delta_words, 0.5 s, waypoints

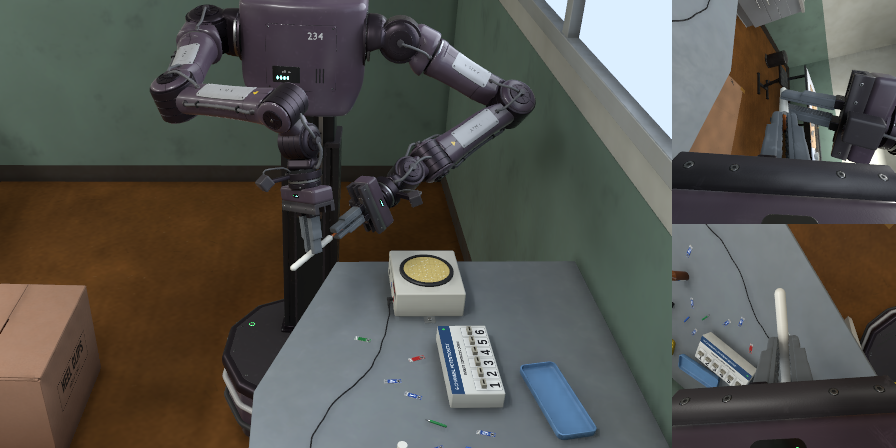R -32 840 1290, 13 94 -32, -61 33 72, 10. L 18 831 1336, -68 24 -69, -40 -91 7, 4. Base. Camera 1056, 1 52 85, 100 -2 0

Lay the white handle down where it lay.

R right 0 tipaway 0 close 10 L right 0 tipaway 43 ccw 15 tipleft 43 close 4 B500500500
